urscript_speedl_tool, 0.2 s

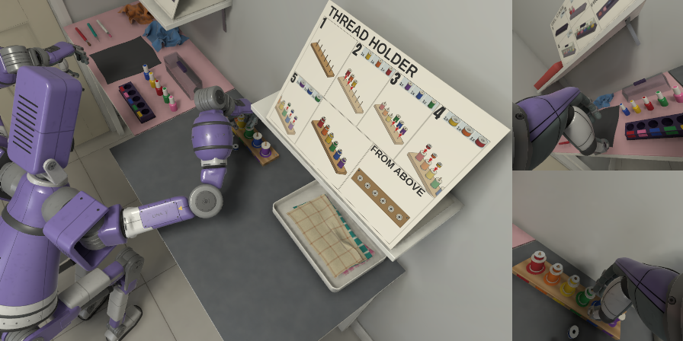R -48 979 860, 3 100 2, 81 -4 58, 27, tips 15 25 124, 21 67 125, 4 68 126, -13 69 122. L -597 879 1022, 16 94 30, -44 34 -83, 40, tips 15 -19 124, 21 -74 126, 4 -74 125, -13 -74 122. Base. Camera 1081, 0 83 56, 100 0 0

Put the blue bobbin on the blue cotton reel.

speedl(in_tool([-0.019, -0.079, -0.001, 0.00, 0.00, 0.00]), a=5) # right
rq_move(181) # right
set_thumb([0.000, 0.000, 0.000]) # right
set_index([0.000, 0.000, 0.000]) # right
set_middle([0.000, 0.000, 0.000]) # right
set_ring([0.000, 0.000, 0.000]) # right
speedl(in_tool([0.000, 0.000, 0.000, 0.00, 0.00, 0.00]), a=5) # left
rq_move(149) # left
set_thumb([0.000, 0.000, 0.000]) # left
set_index([0.000, 0.000, 0.000]) # left
set_middle([0.000, 0.000, 0.000]) # left
set_ring([0.000, 0.000, 0.000]) # left
set_base([0.000, 0.000, 0.00])
